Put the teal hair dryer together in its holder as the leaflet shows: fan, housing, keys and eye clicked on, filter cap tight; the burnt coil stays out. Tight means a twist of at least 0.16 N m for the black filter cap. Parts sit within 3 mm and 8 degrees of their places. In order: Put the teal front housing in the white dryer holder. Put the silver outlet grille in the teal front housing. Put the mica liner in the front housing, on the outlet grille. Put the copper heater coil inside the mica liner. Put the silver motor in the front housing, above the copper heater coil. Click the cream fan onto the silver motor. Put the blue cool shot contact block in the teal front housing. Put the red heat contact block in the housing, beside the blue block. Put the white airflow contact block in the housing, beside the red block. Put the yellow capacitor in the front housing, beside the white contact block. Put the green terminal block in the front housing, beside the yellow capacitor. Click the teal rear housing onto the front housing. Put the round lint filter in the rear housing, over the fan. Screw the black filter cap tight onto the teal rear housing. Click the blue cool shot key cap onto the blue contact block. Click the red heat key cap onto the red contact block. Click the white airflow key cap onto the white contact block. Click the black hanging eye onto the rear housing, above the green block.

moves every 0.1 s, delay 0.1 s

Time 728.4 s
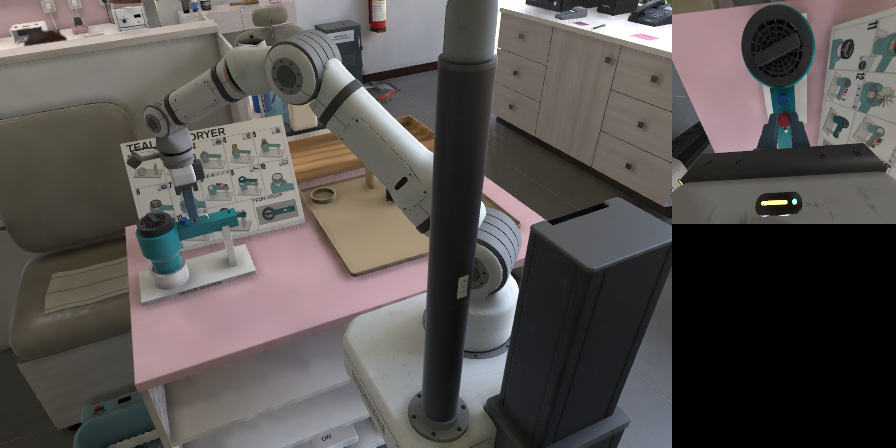C534 R406648491500600500463500593017e481556448

R500508500
R500506500
R500503500
hold
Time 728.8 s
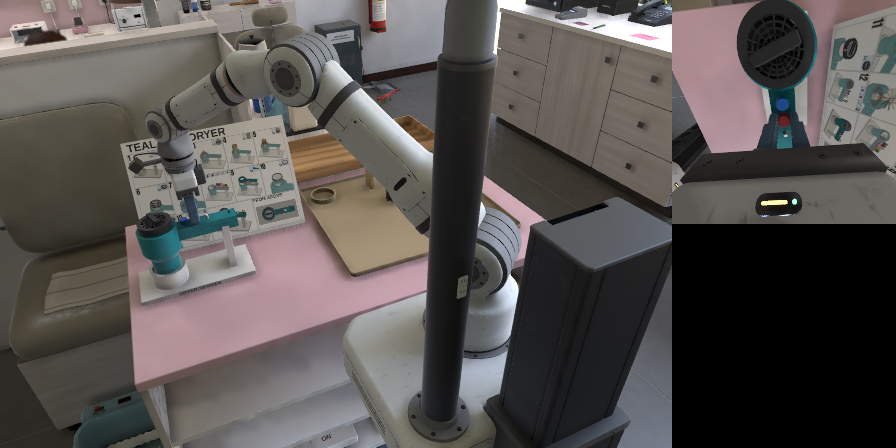C534 R406651491500600500463500593017e480557449

hold
R500504499
R500507499
R501509500
R500512500
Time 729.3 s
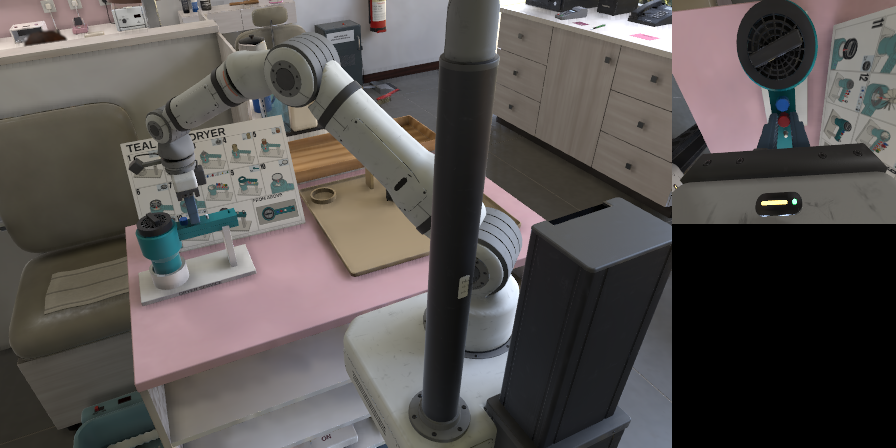C534 R406651491500600500463500593017e480557449

hold
hold
hold
R500506500
R500501500500500499510
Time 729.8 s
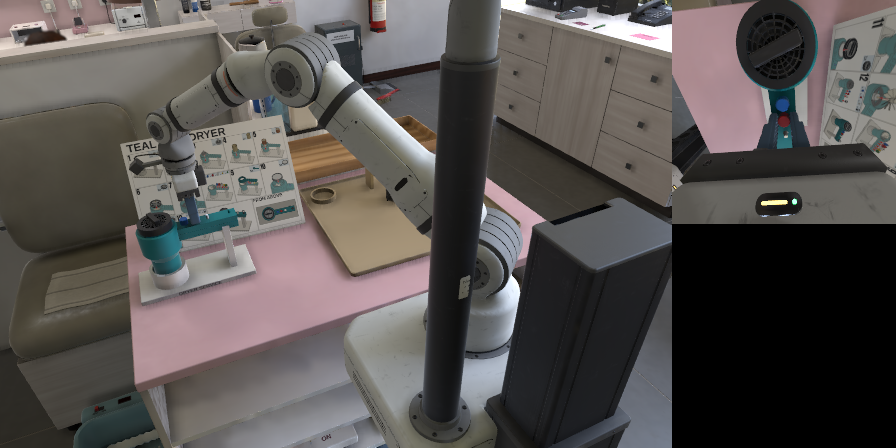C534 R406651491500600500463500593017e480558449

R500500500
R500500499500500500500
hold
R500497500
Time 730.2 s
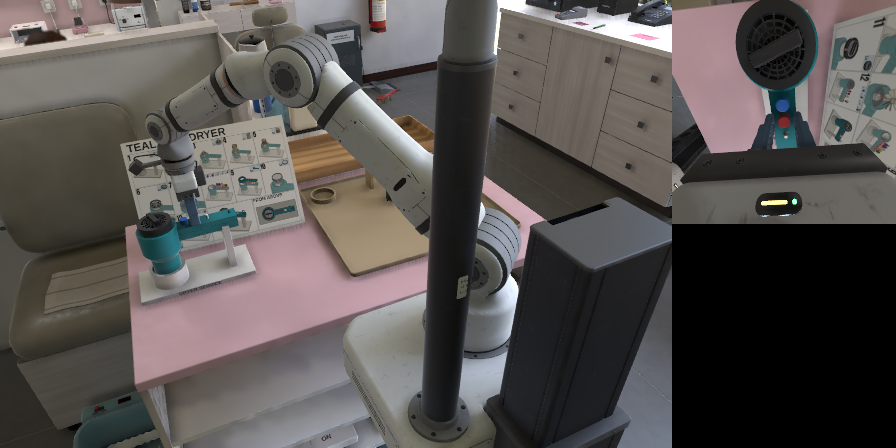C534 R406651491500600500463500593027e480558449

R500490501
R503481501
R517475504500503500500
R533476509500507500500
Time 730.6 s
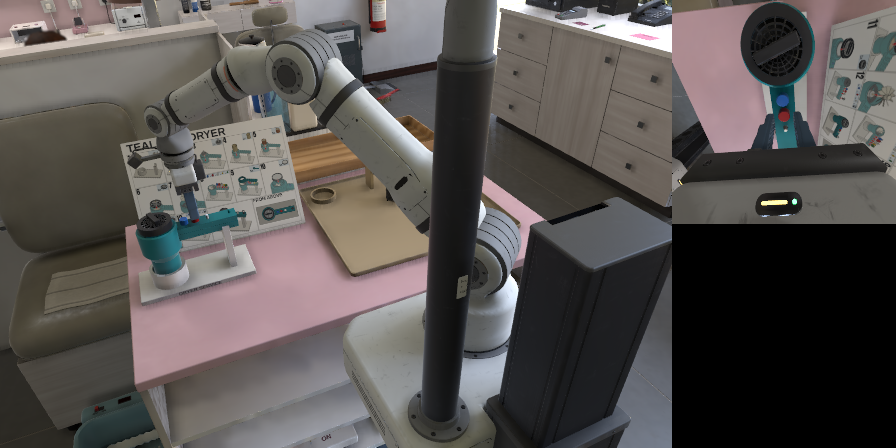C534 R408645492500600500465500594027e483554448

R548488513500508500500
R554502515500508500505
R555511515500508500500
R555513515500509500500
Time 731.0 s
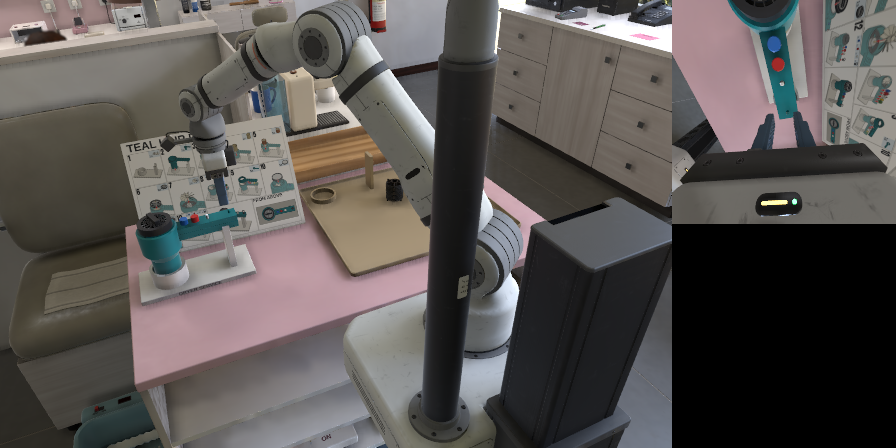C534 R426643497500600500475500597027e493546448

R555514515500509499500
R555514515500508499500
R555515515500508499500
R555514515500509500500
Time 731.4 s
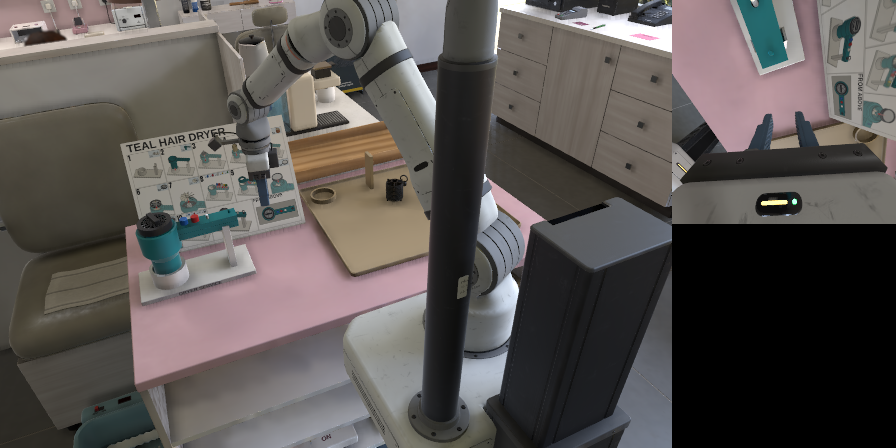C534 R451650506500600500488500599032e506540451

R555514515500509500500
R554514515500508500500
R555514515500508499500
R555514515500508499500
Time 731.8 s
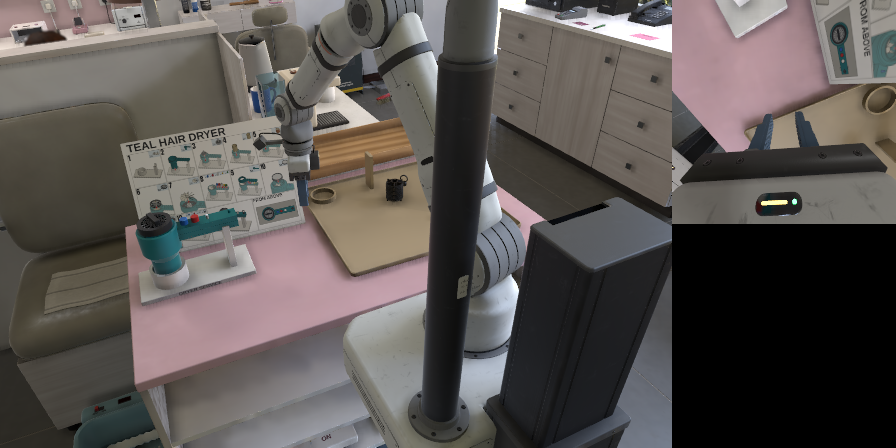C534 R470655512499600499499501600032e513538454

R555514515501508499500
R555514515501508500500
R554514515500509500500
R555514515500509500500
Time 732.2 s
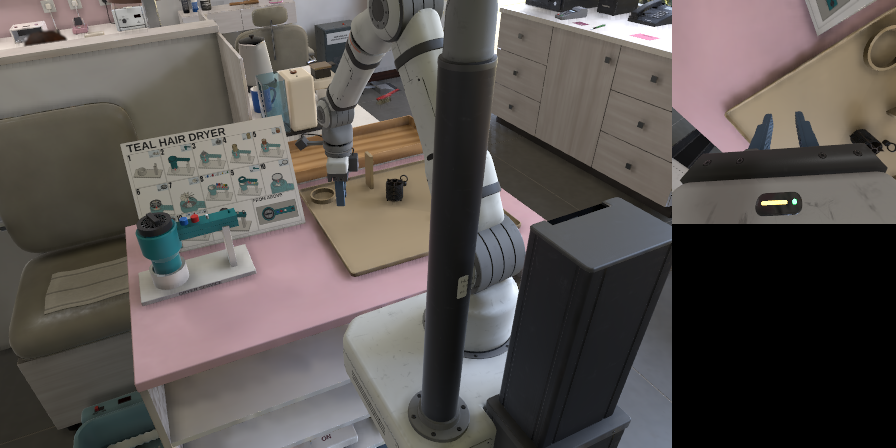C534 R496662520499600500512500599032e524538460

R555515515500508499500
R555515515500508499500
R554514515500508499500
R554514516501509500500
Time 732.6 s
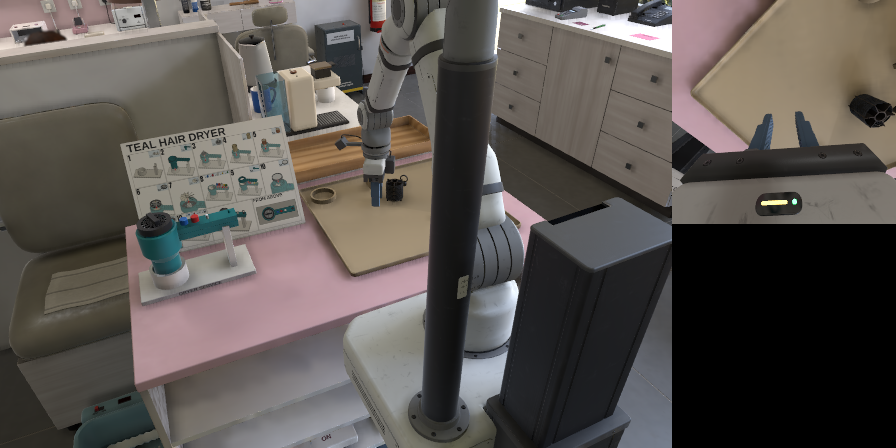C534 R515667526500600500522501597032e531540465

R554514515501508500500
R554514515500508499500
R553514515500508499500
R550514514500508499500
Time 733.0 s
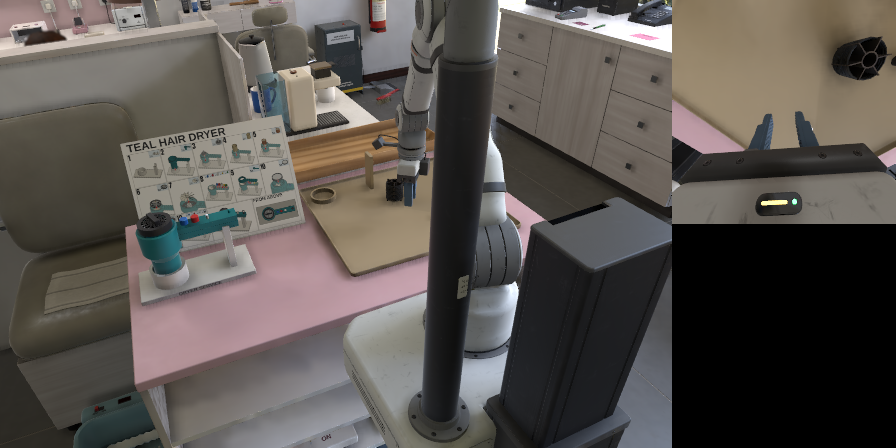C534 R540674535500600500535500594032e543545474

R540512510
R528510508500503500500
R515508505
R507507502
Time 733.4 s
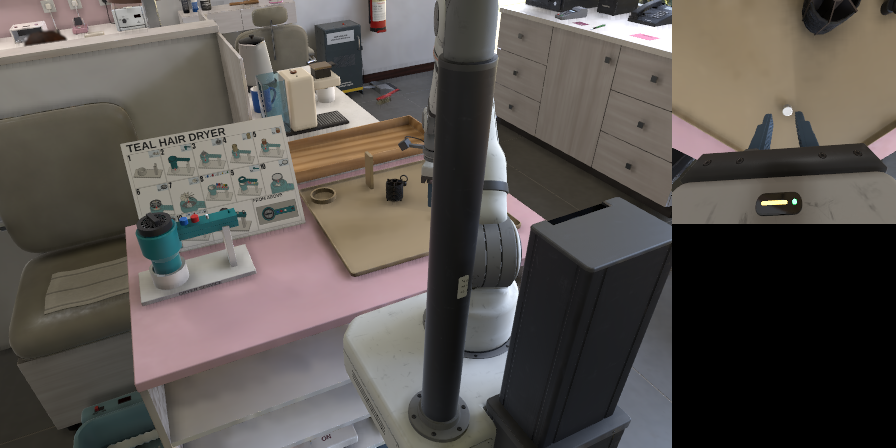C534 R552678538499600499540501592032e549548478

R502504500
hold
hold
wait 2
R499506500
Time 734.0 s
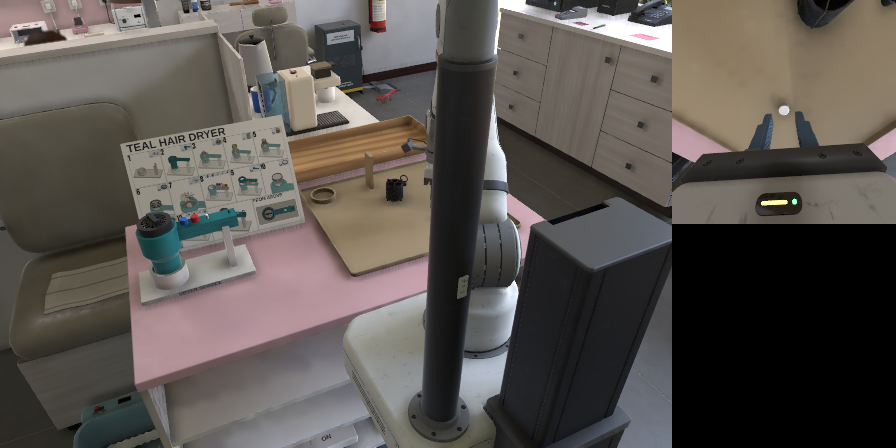C534 R553680539500600500540500592032e550549480

R499512500
R500518500
R500519500
R500515500
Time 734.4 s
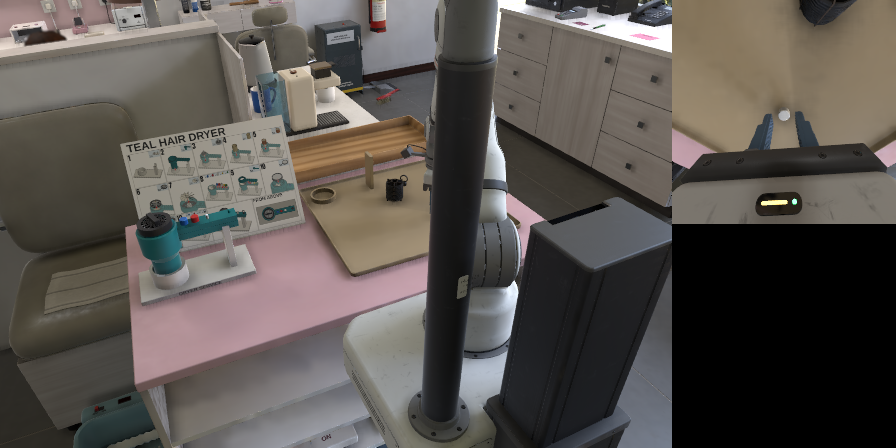C534 R553685539500600500540501592032e550552482

R500509500
hold
R500501500
R500500500501500499468
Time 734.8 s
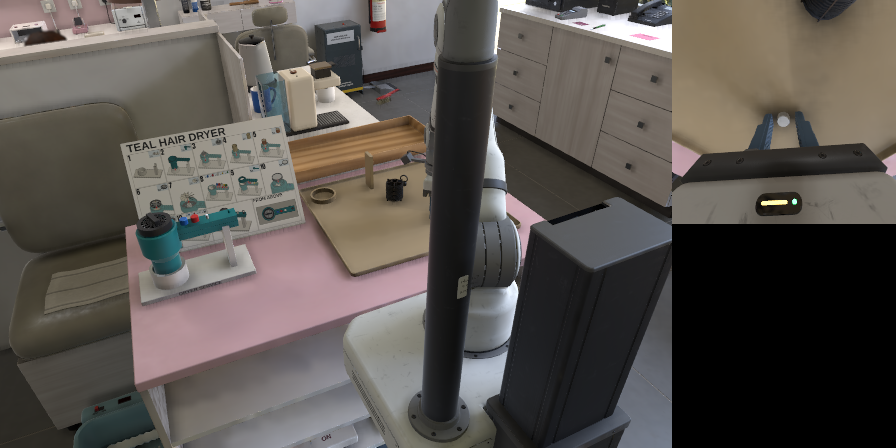C534 R553688539500600500540500592032e551554485

hold
R500500499500500500500
hold
R500500500
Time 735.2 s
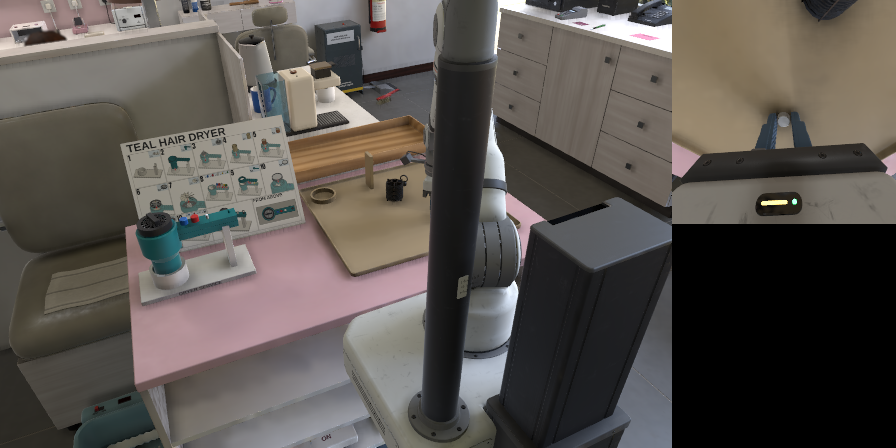C534 R553688539500600500540500592017e550554485

hold
hold
hold
R499490500500499500500
R494481498500498500500
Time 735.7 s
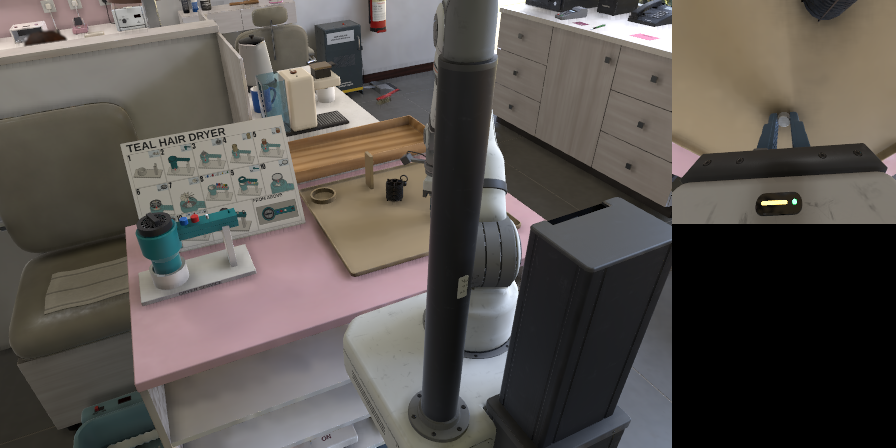C534 R553688539500600500540500592017e550554485

R479474494500496500500
R462474489500493500500
R451476487500492500500
R447481485500491500500
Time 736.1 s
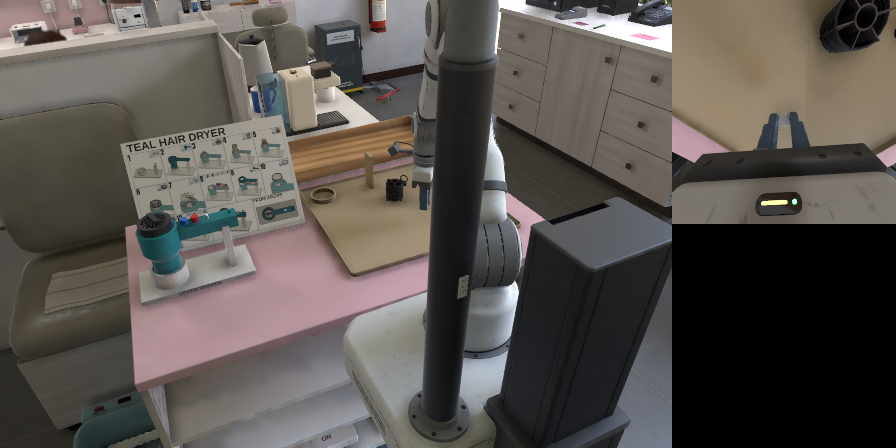C534 R543678535500600500533499594017e546548478

R446484485499491500500
R446484485499491501500
R445484484500491501500
R446484485500492501500
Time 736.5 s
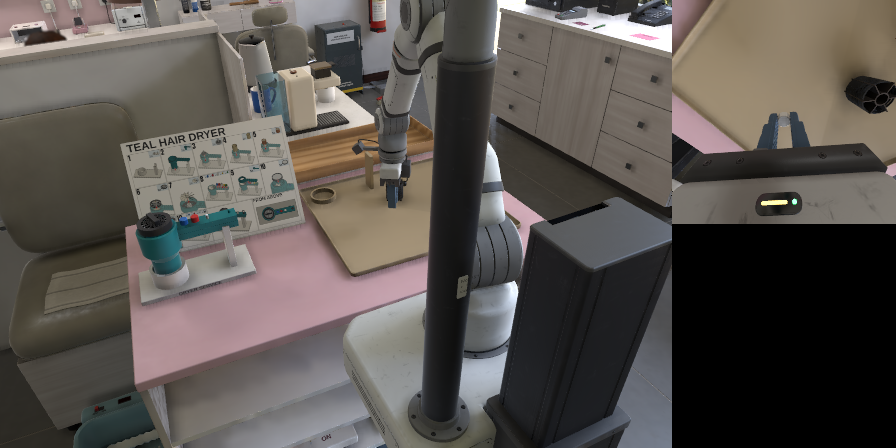C534 R520671528500600500521500598017e535543470

R445484485500492500500
R445484485500491500500
R445484485500491501500
R446483485499491501500
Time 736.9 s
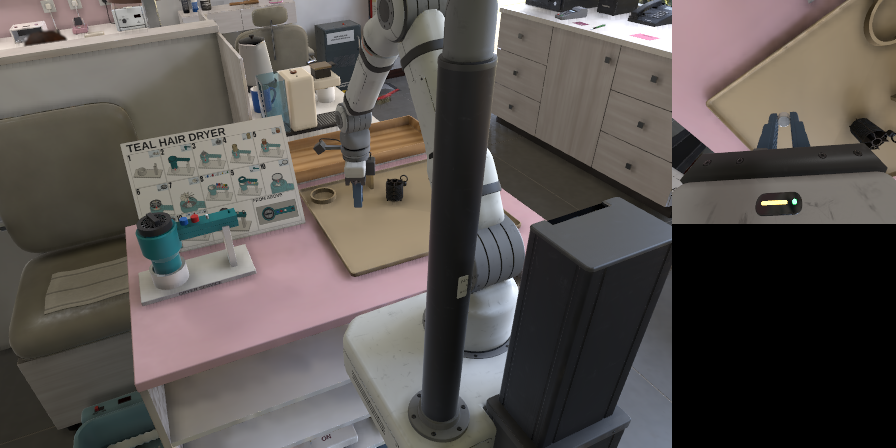C534 R495664520500600501507499600017e523539461

R446484486499491500500
R445484486500491500500
R445484485500492501500
R446484484500492501500
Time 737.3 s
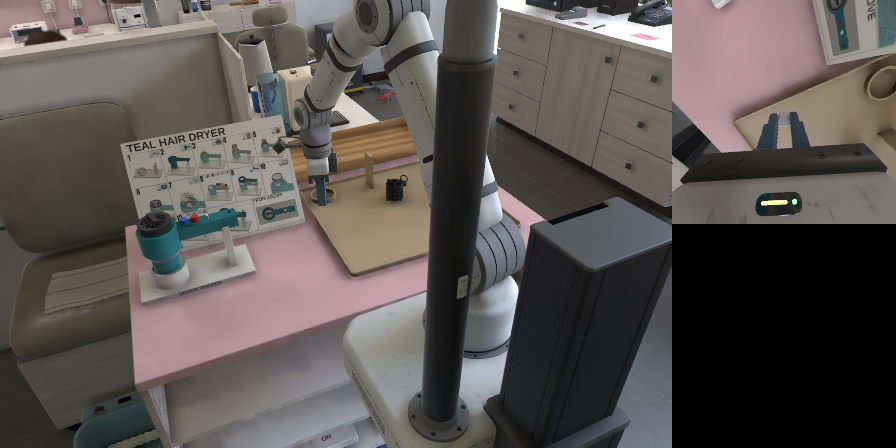C534 R473657513501600500495500600017e514539455

R446484485500491501500
R445485485500491500500
R445484485499491500500
R446484485499491500500
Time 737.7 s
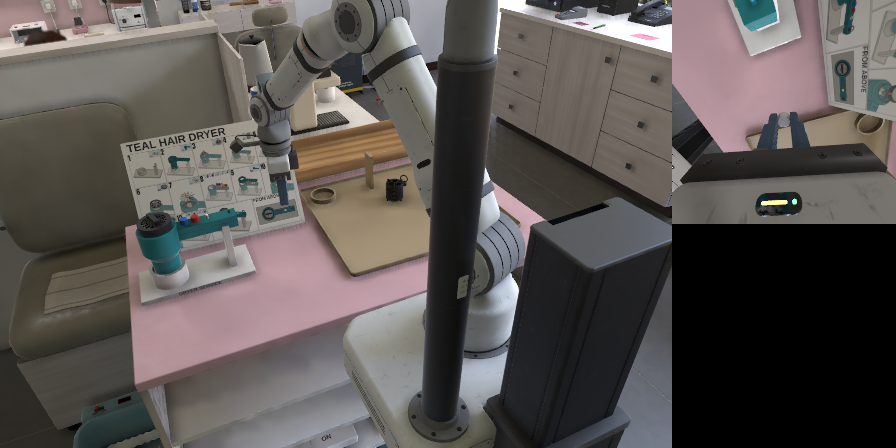C534 R453651507501600500484500599017e508540452

R446484486500491501500
R445484485500492501500
R445484485500492501500
R447486485500491501500
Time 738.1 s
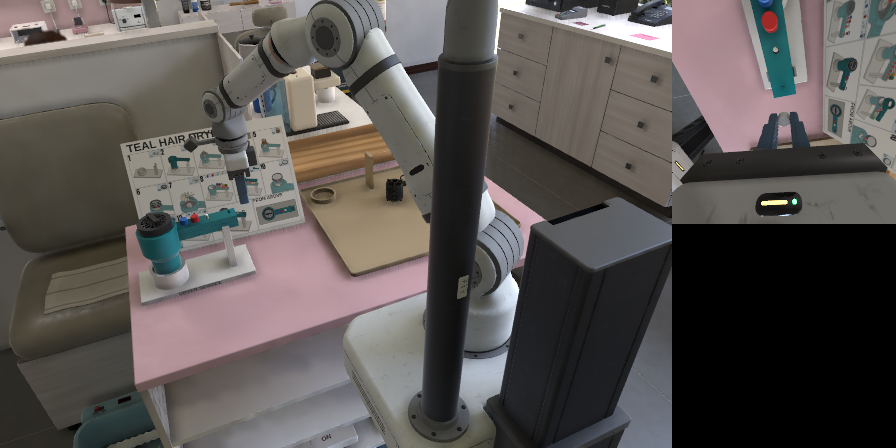C534 R431645500500600500472500596017e498544450

R454493487500493500500
R463501490500495500500
R477507494
R490509498
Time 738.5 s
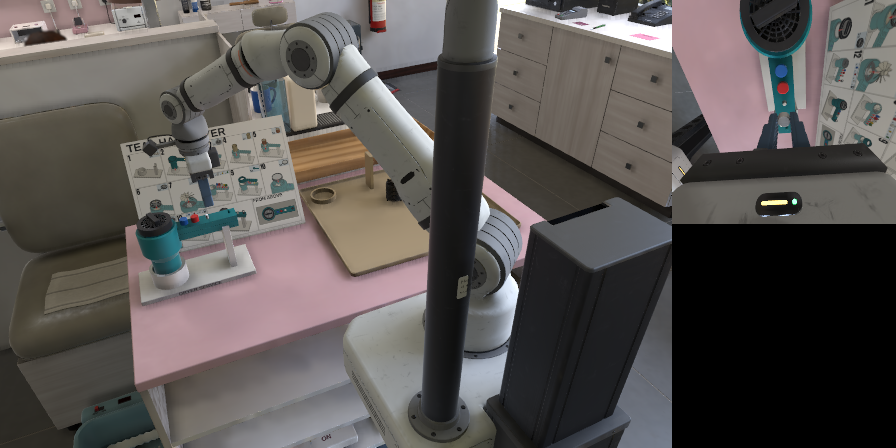C534 R413643494501600500463500593017e488550448

R498508499
R500507500
R501505500
hold
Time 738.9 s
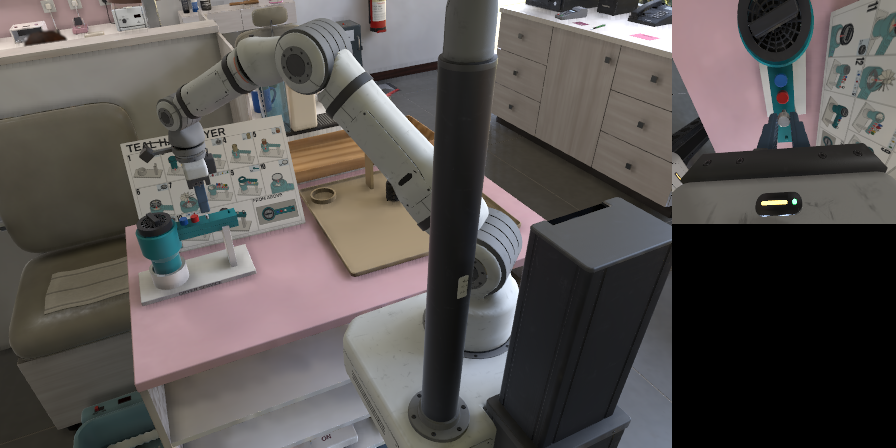C534 R412646494500600500463500593017e485552449

hold
hold
hold
R500503500
R501507500
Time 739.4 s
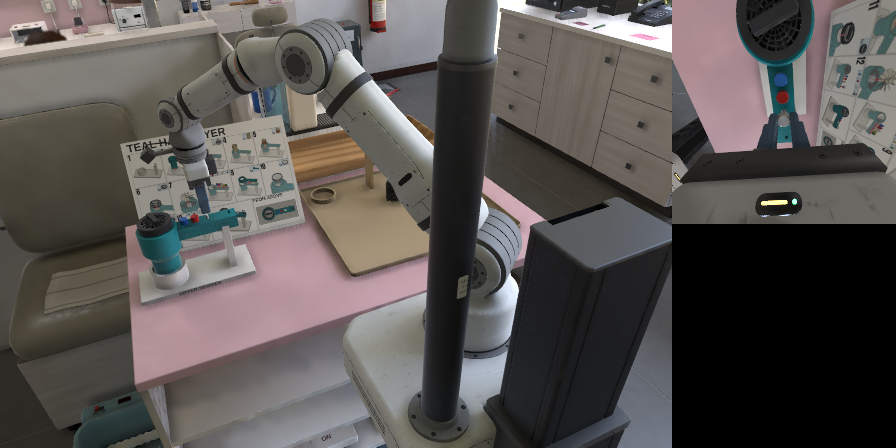C534 R412646494500600500463500593017e485552449

R501509500
R501508501
R501507500
R500506500
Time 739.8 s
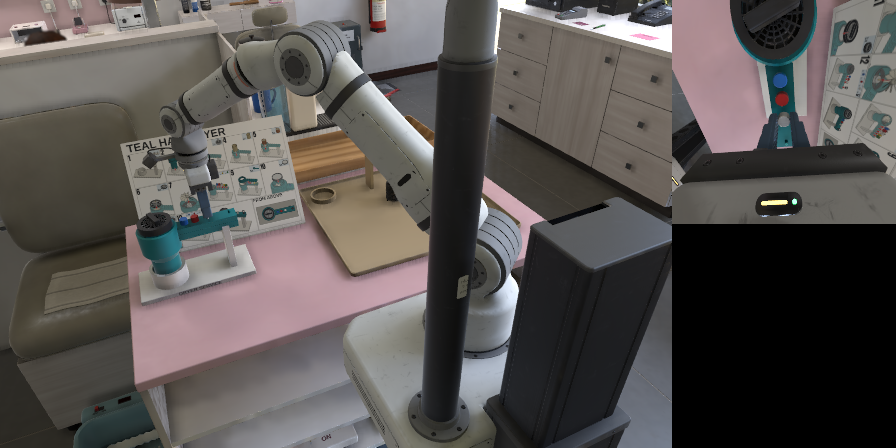C534 R413650494500600500463500593017e485553449

R500504500
R500501500
hold
hold
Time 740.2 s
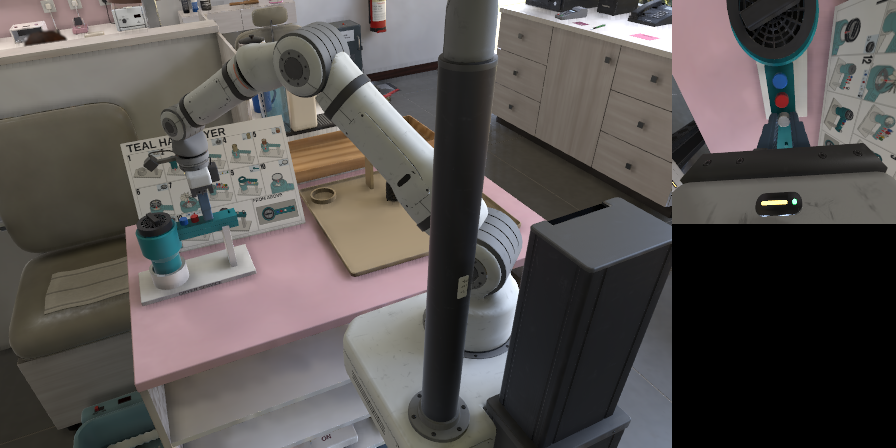C534 R413651494500600500463500593017e484554449

R500503500
R500506500
R500509500
R500511500
R500511500
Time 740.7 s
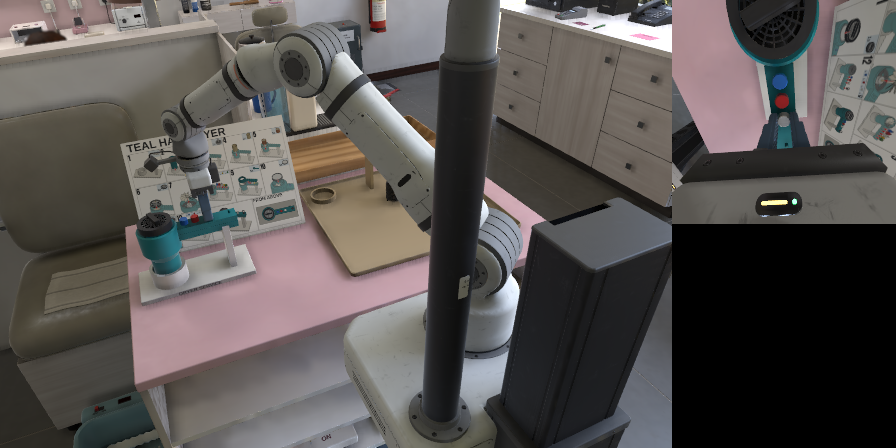C534 R413651494500600501463499593017e484554450

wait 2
R500506500
R500501500500500499510
R500500500500500499509
hold
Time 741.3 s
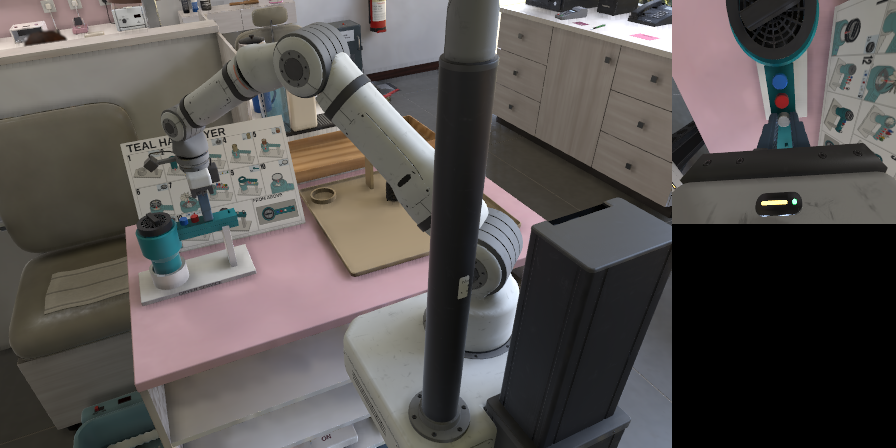C534 R413651494500600500463500593019e484554449

hold
R500498500
R500490500
R503481502
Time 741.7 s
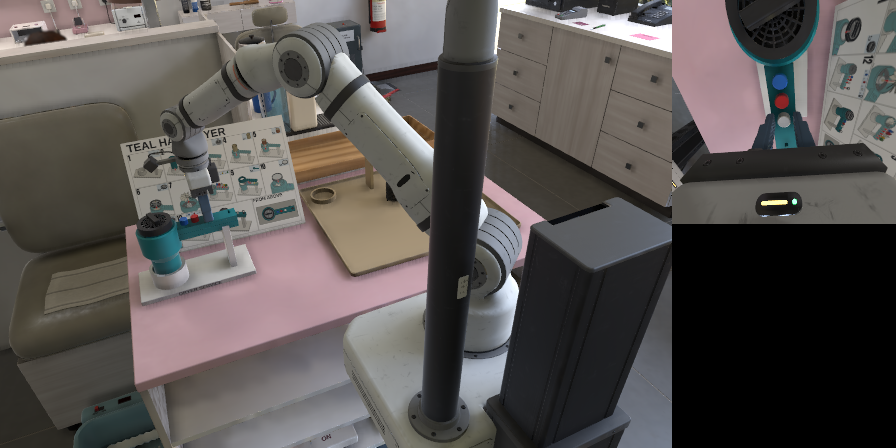C534 R413651494501600500463500593026e484554449

R517478510500503500500
R532483521500506500500
R544492529499508500500
R547501532499509500504
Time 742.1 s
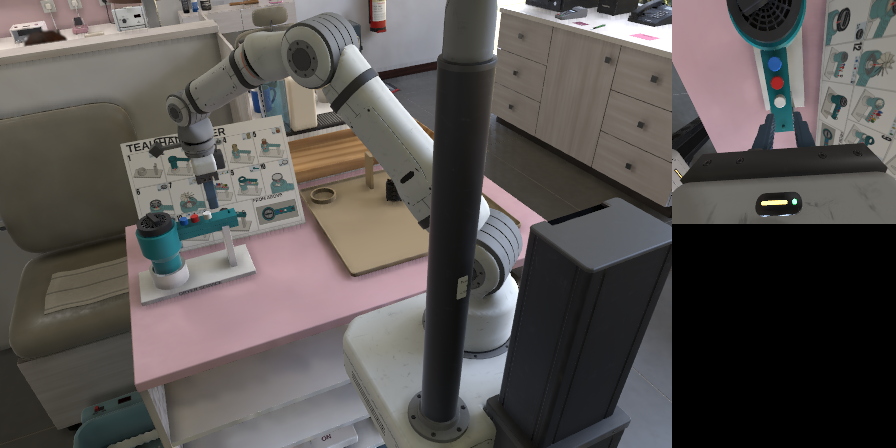C534 R421644500500600501468500595026e492548451

R548506532500509500500
R549508532500509500500
R549507532500508500500
R549507532500508500500
